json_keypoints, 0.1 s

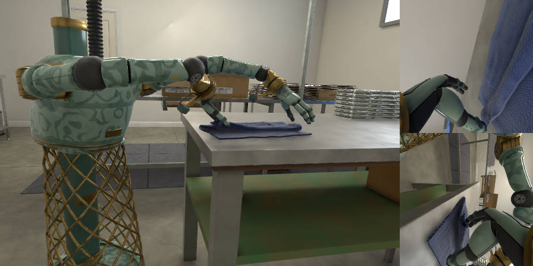R 440 138 850, 44 53 -73, -75 66 2, 71, tips 12 -3 104, 18 81 105, 3 80 106. L 609 356 849, 42 38 -82, -77 64 -10, 70, tips 13 2 105, 18 -81 105, 4 -81 105. Camera 785 -483 969, -54 81 -22, 82 56 4
{"right": {"points": [386.4, 75.4, 937.1, 473.8, 108.5, 849.2, 405.7, 168.4, 850.8], "thumb": [12.2, -2.7, 104.1], "index": [17.9, 80.8, 105.0], "middle": [3.4, 80.5, 105.7]}, "left": {"points": [557.9, 311.1, 948.0, 574.2, 385.2, 844.6, 643.3, 327.7, 853.8], "thumb": [12.7, 2.1, 104.7], "index": [17.6, -80.9, 105.2], "middle": [3.5, -80.6, 105.3]}}

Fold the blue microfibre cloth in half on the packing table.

{"right": {"points": [389.4, 74.7, 937.7, 478.4, 106.0, 850.7, 409.5, 165.3, 849.1], "thumb": [12.3, -2.9, 104.1], "index": [17.5, 81.3, 105.2], "middle": [3.4, 79.6, 104.7]}, "left": {"points": [552.7, 316.4, 948.4, 571.4, 387.3, 843.2, 640.7, 330.8, 856.3], "thumb": [12.8, 2.1, 104.7], "index": [17.4, -81.1, 105.6], "middle": [3.3, -81.3, 105.4]}}
